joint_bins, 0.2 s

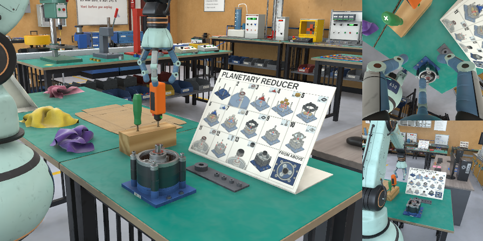R joints -4 20 103 -1 54 81, 477 30 263, -1 -1 -100, 23 -97 0, 69, tips 0 -43 147, 37 21 147, -37 21 147. Torso joints 319. Base. Camera -205 -858 452, 63 73 -27, 75 -66 0

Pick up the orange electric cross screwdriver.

112 144 97 124 143 170 125 128 128 128 128 128 128 128 128 128 128 128 128 128
